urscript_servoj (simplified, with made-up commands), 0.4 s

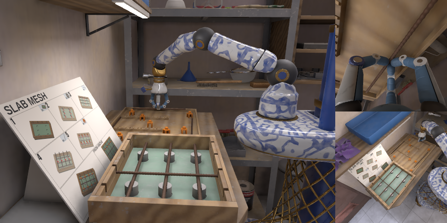R joints 16 63 -33 63 33 63 41, 565 -327 27, 0 0 -100, 0 -100 0, 4, tips 0 -15 132, 7 4 133, -7 4 133. Torso joints 527. Base. Camera 448 1049 390, 5 -96 -26, -100 -5 1
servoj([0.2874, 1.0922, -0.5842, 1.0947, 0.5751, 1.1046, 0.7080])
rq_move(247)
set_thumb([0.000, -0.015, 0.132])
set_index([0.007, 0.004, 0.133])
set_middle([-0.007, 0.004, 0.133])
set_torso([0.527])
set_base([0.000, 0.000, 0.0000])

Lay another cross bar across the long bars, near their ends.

servoj([0.1103, 0.8788, -0.6189, 1.3422, 0.5249, 1.0842, 0.7718])
rq_move(255)
set_thumb([0.000, -0.012, 0.131])
set_index([0.003, 0.002, 0.129])
set_middle([-0.002, 0.001, 0.129])
set_base([0.000, 0.000, -0.0001])
